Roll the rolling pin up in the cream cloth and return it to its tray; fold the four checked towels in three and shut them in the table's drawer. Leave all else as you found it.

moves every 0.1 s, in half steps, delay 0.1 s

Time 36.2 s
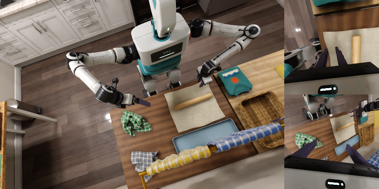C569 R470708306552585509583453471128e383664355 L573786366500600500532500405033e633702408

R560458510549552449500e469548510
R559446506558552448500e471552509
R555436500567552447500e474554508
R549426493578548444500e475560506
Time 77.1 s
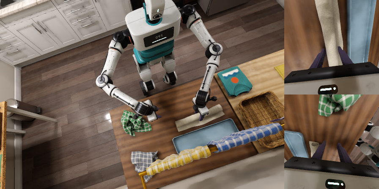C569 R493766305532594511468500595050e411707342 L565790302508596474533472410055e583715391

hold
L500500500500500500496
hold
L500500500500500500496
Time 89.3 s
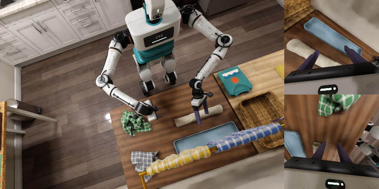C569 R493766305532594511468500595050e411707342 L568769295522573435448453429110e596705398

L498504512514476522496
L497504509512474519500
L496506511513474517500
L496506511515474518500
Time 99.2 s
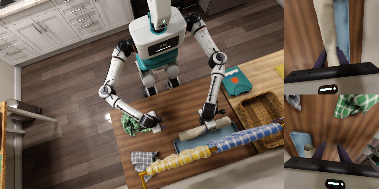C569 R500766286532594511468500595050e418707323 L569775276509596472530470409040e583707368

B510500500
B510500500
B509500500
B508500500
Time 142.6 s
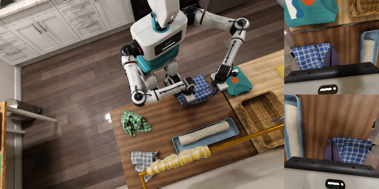C569 R541774327506598482469519593003e467705313 L592774344506598482532481407003e621700423

R484482547489500496500 L484482545489500496500
R484492547490500499500 L484494547489500496500
R486500548490500499500 L486502548491500497500
R486508548491500497500 L485508550492500497500
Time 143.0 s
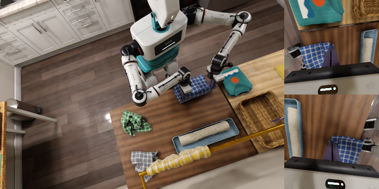C569 R538771337509596474469528591003e469704314 L589772354509596473531472409003e625700434

R483510549491500497500 L485510550492500497500
R484512547491500497500 L484512545491500497500
R487514544490500499500 L485514544491500497500e510504539
R488520540492500499500 L486518542492502499500
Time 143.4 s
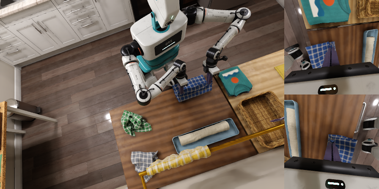C569 R535774347511594467470535589003e475706316 L585774365512594467530465411003e627701443

R487524538494500498500e530510512 L490524537494502498500
R488528534494500498500 L488530534494500498500
R489534532494500498500 L489536532494498498500
R490540530494500498500 L490540530494500498500
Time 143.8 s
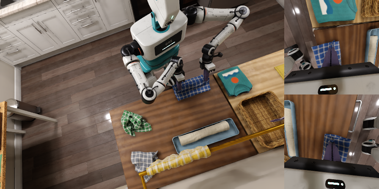C569 R532780355513592462471540587003e482710319 L583780372513592462529460413003e627705449

R491540526 L491540526496500499500
R495526515498500499500 L495526515498500499500
hold
L500500500
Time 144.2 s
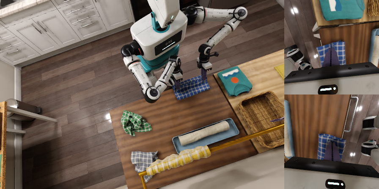C569 R531786359513591460471542586003e485714321 L582786376513591460529458414003e627709452

R500500500
L500500500498500499500
hold
R499500502
hold
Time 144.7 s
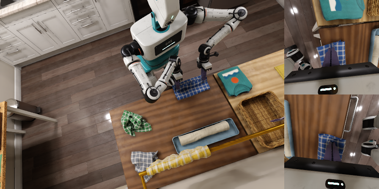C569 R531786359513591460471542586003e485714321 L582786376514591460529458414003e627709452

hold
hold
R499498502498500499512 L499498502500500500512
R499498504498500499527 L499498502500500500527
R499496504500500500500e506490502 L499496502
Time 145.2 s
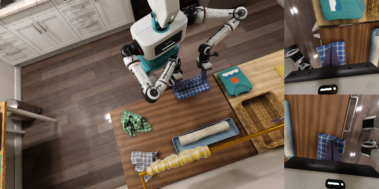C569 R531786359514591460471542586007e486714321 L582786376514591460529458414003e627709452

R500492500502500501520e503480499 L500492500500500500527
R501482496504500501500e496476494 L501480498504500501500
R502470494506500502508 L502470494506500502507
R504460489506500502500 L504460489506500502500
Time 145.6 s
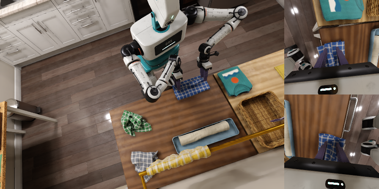C569 R531783359513591461471541587045e485709320 L582783376513591461529459414045e627706452

R505456485504500501500 L506456483506500502500
R507456475498500499500 L507456475498500499500
R507460467491500497496e492456493 L507460467491500497497
R507462456487500495500e491450497 L508464458487500495500
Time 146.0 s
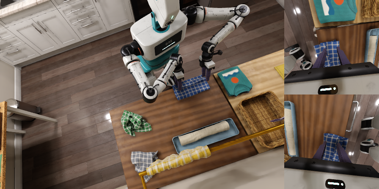C569 R532773355513592462471540587046e482702318 L583773371513592462529460413045e627702449

R507464448485500495495e483464494 L507464448485500495500
R508466439485500495500e475474492 L508466439485500495500
R509468431485500495500 L509466431485500495496
R507468424485500495500 L509468425485500495500
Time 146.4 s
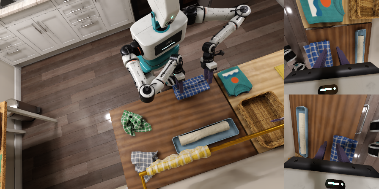C569 R534766343516586452472550582041e476695316 L585766360516587452528450418038e627700444

R507472424487500495500 L507472424487500495500e492490457
R504482453492500497497 L504482451491500497500
R501492484
hold
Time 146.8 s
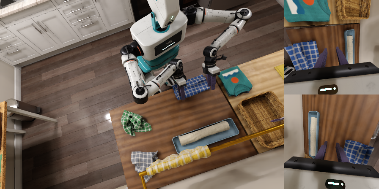C569 R535761330519582446474557578038e470693314 L586761347519582446526443422038e626699437

hold
R500502500 L500500500
hold
hold
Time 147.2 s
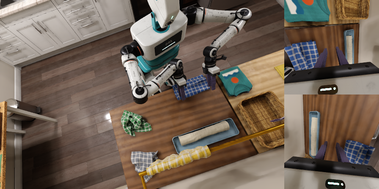C569 R535761330519582446474557578038e470693314 L586761347519582446526443422038e626699438

L499500502
hold
hold
hold
R508520526513500505493 L493520521513500505493
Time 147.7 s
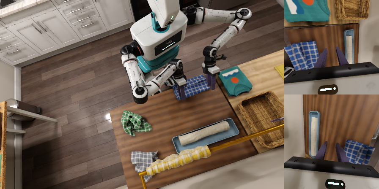C569 R535761330519582446474557578038e470693314 L586761347519582446526443422038e626699438

R515540549526500509500 L486540540528500510500
R517546556532500511500 L484546545534500512500
R513546555534500512493 L483546545534500512493
R510546552534500512500 L483546545532500511493
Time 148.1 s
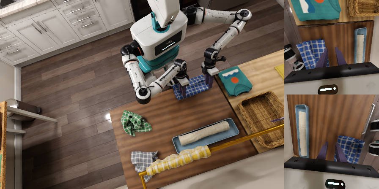C569 R538770342511593465470536588024e475699315 L583770357512593466530464412027e625700435

R507546549533500509493 L483546543532500511493
R502546545533500509500e496530499 L486546542534500512493
R496546541531500508494 L487546538532500511493
R492550535523500508500 L489550532523500508493e492514480
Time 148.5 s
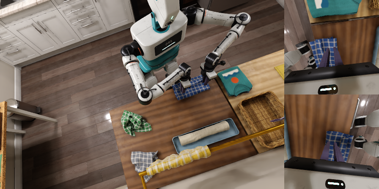C569 R538780352504599489468512594011e475706315 L580780366503599489532489406013e624703431

R490552528515500505497 L490552528515500505495
R491548526512500502500 L491548526511500504497
R492538525510500501497 L491538526509500503497
R492520525506500502500 L492520525
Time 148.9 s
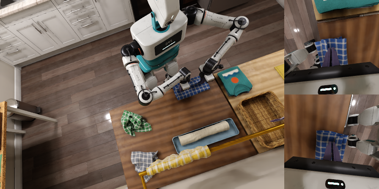C569 R536790358501600499468501595000e474713316 L577790372500600499532499405000e623707429

R492506525 L492506525
R491500526 L491500526
R491500526 L491500526
R491500526 L493500527
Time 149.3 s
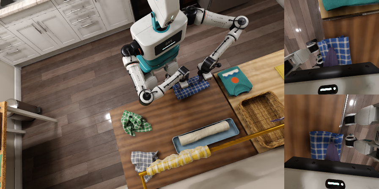C569 R534791363500600500468500595000e476715317 L575791377500600499532499405000e624707432

R491500526 L493500527
R492500531 L490500530
R491500533 L489500532
R490500528 L490500528
